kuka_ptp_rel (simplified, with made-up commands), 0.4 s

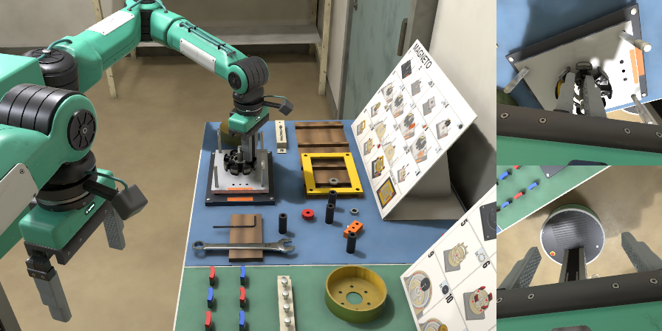R joints 109 40 -80 125 -65 99 -92, 403 -130 284, 0 0 -100, 0 -100 0, 110. L joints 80 94 -88 122 86 -83 16, 398 495 64, 0 0 -100, -21 -98 0, 13. Torso joints 577. Base. Camera 730 -471 731, -27 78 -57, 95 31 -2

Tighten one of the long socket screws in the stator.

L: PTP_REL {A1 -2.57, A2 0.18, A3 2.44, A4 -0.42, A5 0.41, A6 0.14, A7 50.48}
